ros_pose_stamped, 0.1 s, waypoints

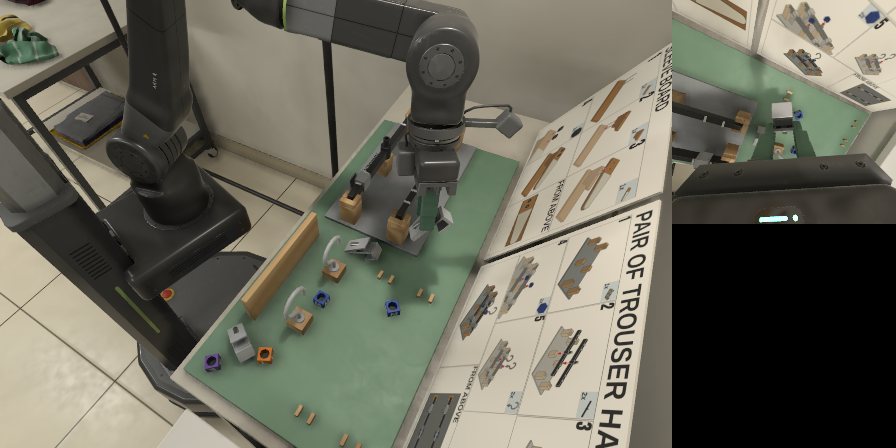R 254 -551 177, -14 -15 -98, -69 -69 21, 25. Base. Camera -84 -746 630, 40 48 -78, 72 -69 -5
pose: {position: {x: 0.2539, y: -0.5509, z: 0.1770}, orientation: {x: 0.919, y: -0.381, z: -0.034, w: 0.098}}
gripper: {position: 0.0248}
base: {forward: 0.0000, left: 0.0000, turn_left: 0.000}

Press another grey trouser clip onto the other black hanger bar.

pose: {position: {x: 0.3262, y: -0.4991, z: 0.1779}, orientation: {x: 0.883, y: -0.443, z: 0.047, w: 0.148}}
gripper: {position: 0.0000}
base: {forward: 0.0002, left: 0.0005, turn_left: 0.000}
